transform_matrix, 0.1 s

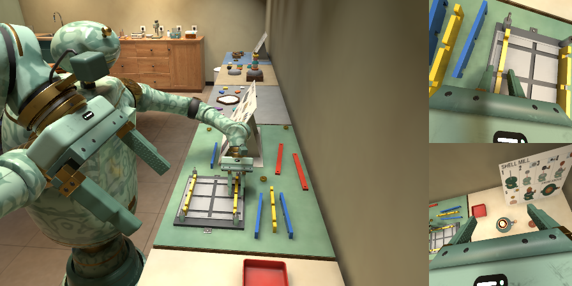R 395 -448 441, 68 -2 -73, -1 -100 2, 110. L 488 102 42, 0 -62 -79, -100 0 1, 30. Base. Camera 513 -732 652, -10 89 -45, 99 11 -2
right matrix: 0.732 -0.011 0.681 0.395 0.005 -1.000 -0.021 -0.448 0.681 0.019 -0.732 0.441; gripper: 0.110
left matrix: 0.007 -1.000 -0.005 0.488 -0.787 -0.002 -0.617 0.102 0.617 0.008 -0.787 0.042; gripper: 0.030
base: 0.000 0.000 0.000

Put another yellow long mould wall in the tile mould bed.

left matrix: 0.000 -1.000 -0.011 0.494 -0.787 0.006 -0.617 0.101 0.617 0.009 -0.787 0.057; gripper: 0.036
